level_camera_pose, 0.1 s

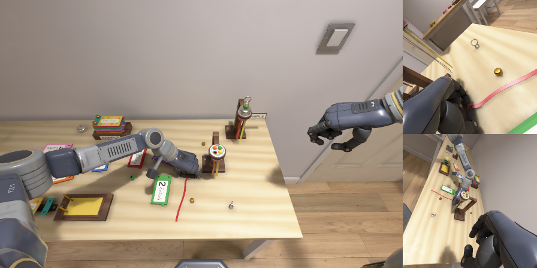R 299 361 269, -1 100 0, -91 -1 42, 6, tips 18 32 106, 18 62 108, 7 43 74, -10 40 66, -21 39 60. L -51 662 344, 1 100 0, -99 1 12, 0, tips 18 -35 105, 19 -58 106, 7 -43 70, -9 -40 62, -21 -40 55. Base. Head 0 49. Camera 656, 0 76 65, 100 0 0
R575590317499600500409499542006t500500500i500500500m500500500r500500500l500500500 L487666336501600500401501512000t500500500i500500500m500500500r500500500l500500500 B500500500 E500500

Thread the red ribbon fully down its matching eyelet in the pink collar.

L487666336500600500401500512001t500498499i500502500m500500497r500500498l500500498
